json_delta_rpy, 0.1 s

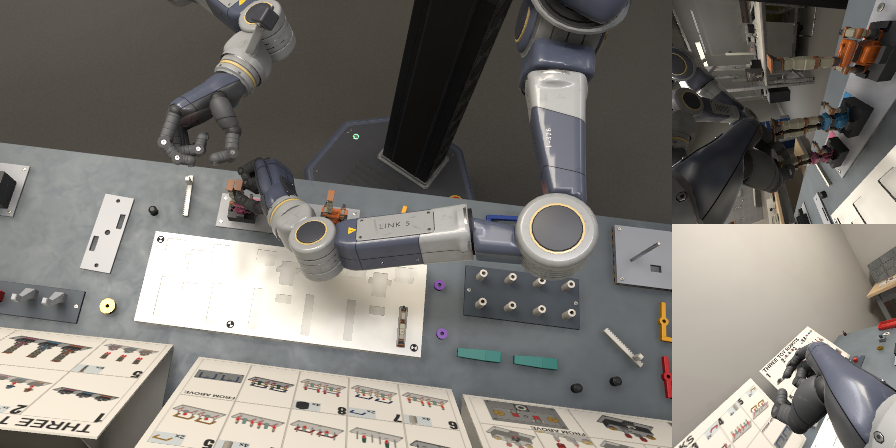R 526 -54 309, 69 70 -18, 72 -65 25, 8, tips 18 31 107, 18 63 108, 7 44 74, -10 40 66, -22 39 60. L 466 -68 109, 32 -72 -62, 91 42 -2, 0, tips 16 -36 124, 16 -58 125, 6 -45 63, -10 -43 56, -22 -42 51. Base. Camera 705 274 1006, -30 -19 -93, -60 80 2

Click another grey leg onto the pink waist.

{"left": {"position": {"x": -0.2, "y": 0.1, "z": 1.7}}}
